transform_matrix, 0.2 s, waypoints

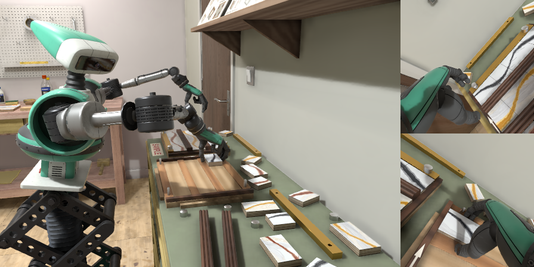R 545 -36 56, 2 12 -99, 100 -1 1, 62, tips 15 8 124, 24 85 126, 6 85 125, -10 43 56, -22 42 51. L 568 412 166, 0 0 -100, -96 29 0, 65, tips 15 -7 125, 24 -86 126, 6 -87 125, -10 -40 66, -21 -39 60. Base. Camera 257 -1189 463, 20 95 -25, 98 -21 -2
right matrix: 0.005 1.000 0.016 0.545 0.993 -0.006 0.121 -0.036 0.121 0.015 -0.992 0.056; gripper: 0.062; thumb: 0.015 0.008 0.124; index: 0.024 0.085 0.126; middle: 0.006 0.085 0.125; ring: -0.010 0.043 0.056; little: -0.022 0.042 0.051
left matrix: -0.294 -0.956 0.003 0.568 -0.956 0.294 -0.003 0.412 0.002 -0.004 -1.000 0.166; gripper: 0.065; thumb: 0.015 -0.007 0.125; index: 0.024 -0.086 0.126; middle: 0.006 -0.087 0.125; ring: -0.010 -0.040 0.066; little: -0.021 -0.039 0.060
base: 0.000 0.000 0.000

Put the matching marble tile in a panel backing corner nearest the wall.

right matrix: 0.004 1.000 0.015 0.545 0.993 -0.006 0.122 -0.036 0.122 0.014 -0.992 0.066; gripper: 0.063; index: 0.024 0.086 0.126; middle: 0.006 0.087 0.125; ring: -0.011 0.043 0.057
left matrix: -0.243 -0.970 0.003 0.577 -0.970 0.243 -0.003 0.411 0.002 -0.004 -1.000 0.163; thumb: 0.015 -0.006 0.125; index: 0.024 -0.087 0.126; ring: -0.010 -0.040 0.067
